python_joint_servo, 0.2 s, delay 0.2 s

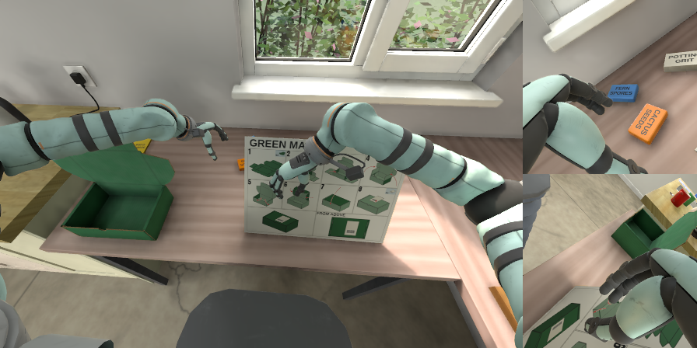R joints 63 45 -49 111 123 -88 2, 377 -40 1014, -10 -2 -99, -13 99 -1, 28, tips 12 19 104, 18 60 105, 3 60 105. L joints 71 68 -72 104 81 -45 70, 548 171 994, -4 -37 -93, -99 16 -3, 74, tips 12 4 104, 18 -83 106, 3 -83 105. Torso joints 285. Base. Head 4 46. Camera 116 7 1407, 63 5 -78, 7 -100 -1
right.servo_j([1.098, 0.787, -0.851, 1.942, 2.139, -1.540, 0.029])
right.gripper.move(0.028)
right.move_thumb(0.012, 0.019, 0.104)
right.move_index(0.018, 0.060, 0.105)
right.move_middle(0.003, 0.060, 0.105)
left.servo_j([1.244, 1.192, -1.248, 1.810, 1.414, -0.792, 1.214])
left.gripper.move(0.074)
left.move_thumb(0.012, 0.004, 0.104)
left.move_index(0.018, -0.083, 0.106)
left.move_middle(0.003, -0.083, 0.105)
torso.move(0.285)
base.move(0.000, 0.000, 0.000)
head.move(0.073, 0.807)

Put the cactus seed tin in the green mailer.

right.gripper.move(0.029)
right.move_thumb(0.012, 0.018, 0.104)
left.servo_j([1.171, 0.928, -1.225, 1.571, 1.049, -0.872, 1.656])
left.gripper.move(0.073)
left.move_index(0.018, -0.083, 0.105)
